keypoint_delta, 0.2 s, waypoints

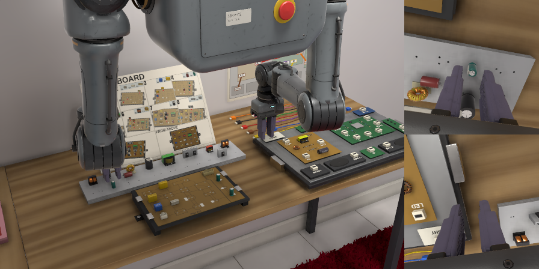R 192 747 1343, 0 100 0, -90 0 -45, 22. L -290 795 1187, 0 100 0, -90 0 -44, 25. Base. Camera 840, -1 49 87, 100 2 0

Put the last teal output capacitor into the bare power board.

R500500500 L500500499500501501500500501 B500500500
